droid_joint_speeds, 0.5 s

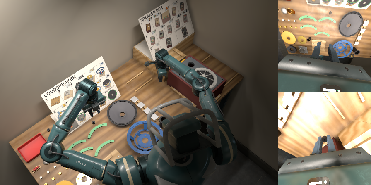R joints 93 12 -102 35 -79 87 -59, 640 -179 123, -1 0 -100, 99 -15 -1, 17. L joints 114 57 -86 105 109 -109 -114, 409 272 310, 1 0 -100, 26 -97 0, 26. Torso joints 380. Base. Camera -318 292 1430, 56 -19 -81, -33 -94 0

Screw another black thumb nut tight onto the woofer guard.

[0.20, 0.19, 0.04, 0.17, 0.02, 0.18, -0.25, 1.00, 0.00, 0.00, 0.00, 0.00, 0.00, 0.00, 0.00, 0.77, 0.000, 0.000, 0.000, 0.000]
